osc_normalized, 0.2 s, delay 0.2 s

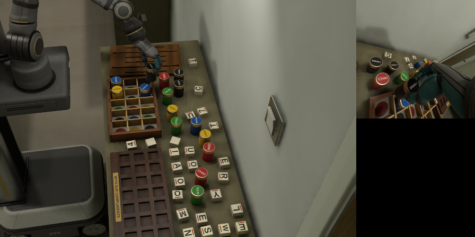R 475 -93 138, 1 0 -100, 61 -79 1, 32, tips 13 16 104, 18 62 106, 4 60 105. Base. Camera 338 -1231 1139, 14 66 -74, 98 -18 3

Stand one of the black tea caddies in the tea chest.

[-0.128, -0.036, -0.053, 0.004, -0.009, -0.038, 0.56, 0.000, 0.000, 0.000, 0.000, 0.000, 0.000, 0.000, 0.000, 0.000, 0.000, 0.000, 0.000]
